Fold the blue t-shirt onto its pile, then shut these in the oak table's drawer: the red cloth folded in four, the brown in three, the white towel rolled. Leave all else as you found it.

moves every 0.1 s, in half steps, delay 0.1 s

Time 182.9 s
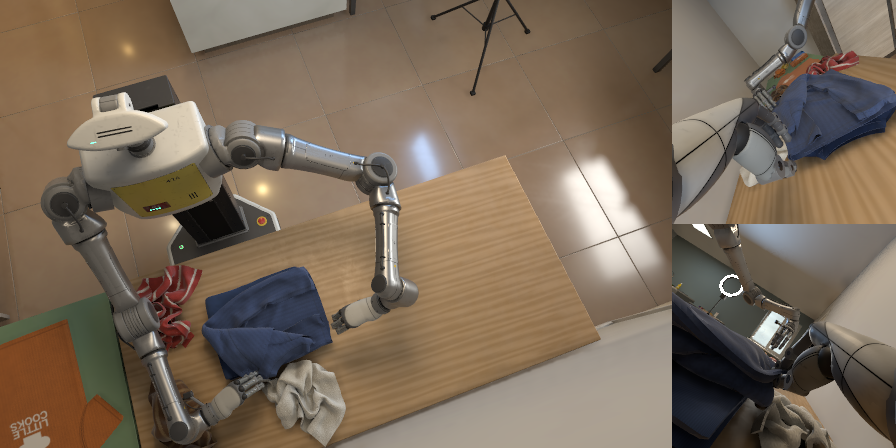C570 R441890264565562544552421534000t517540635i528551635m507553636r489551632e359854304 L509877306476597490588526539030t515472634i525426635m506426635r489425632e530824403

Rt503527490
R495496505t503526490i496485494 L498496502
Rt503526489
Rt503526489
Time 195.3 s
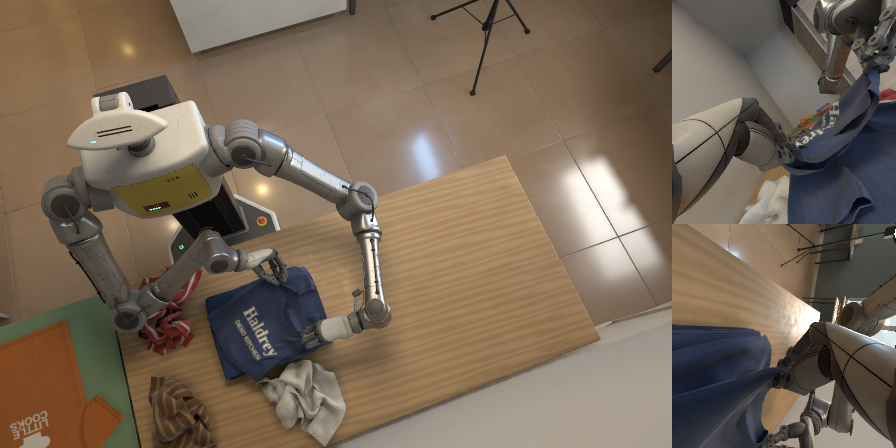C570 R457873336549567445558522578000t517541635i524555636m507553636r489551632e348865310 L479880293433571477567571523000t517459635i526446636m507446636r489449632e517847391

Rt503526490e514390417 Lt503474490
R498498502t503526490e521386428 Lt503474490
Rt503526490e525382439 Lt503474490
Rt503526490e530380451 Lt503474490
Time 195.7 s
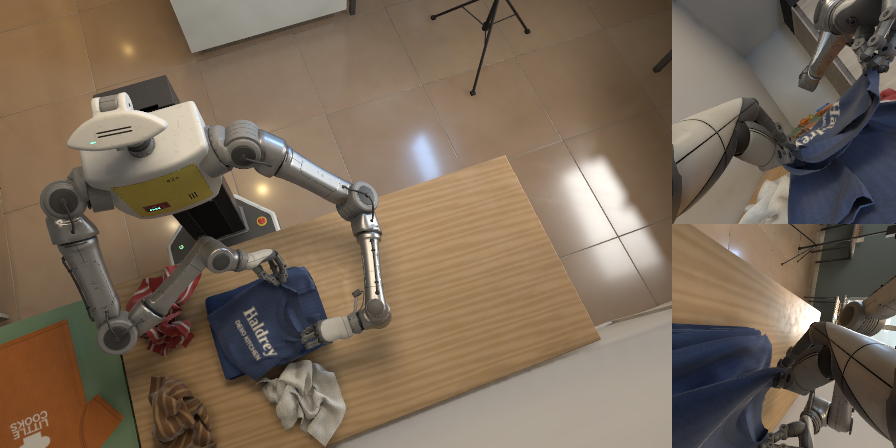C570 R457873336549567444559522578000t517541635i524555636m507553636r489551632e351842292 L479881293433571477567571523000t517459635i526446636m507446636r489449632e517847391

Rt503526490e533380462 Lt503474490
Rt503526490e537386474 Lt503474490
Rt503526490e540388485 Lt503474490
Rt503526490e541388493 Lt503474490
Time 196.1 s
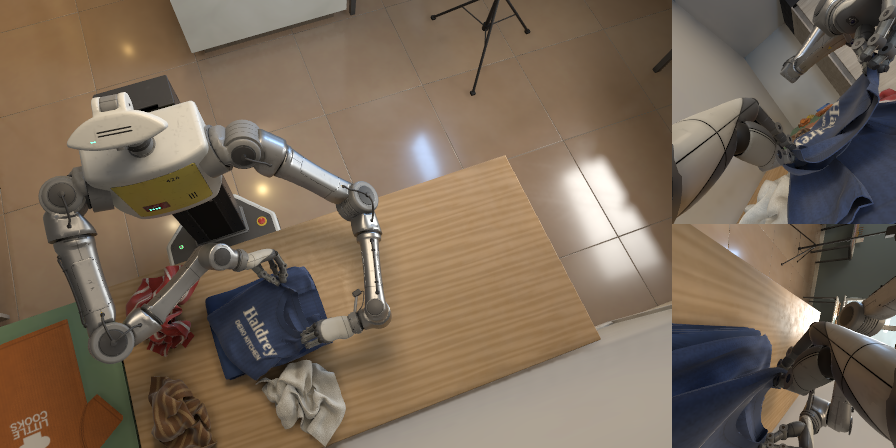C570 R457873336550567444559522578000t517541635i524555636m507553636r489551632e359817284 L479881293433571477567571523000t517459635i526446636m507446636r489449632e517847391

Rt503526490e544394503 Lt503474490
Rt503526490e547398512 Lt503474490
Rt503526490e548400520 Lt503474490
Rt503526490e549406528 Lt503474490
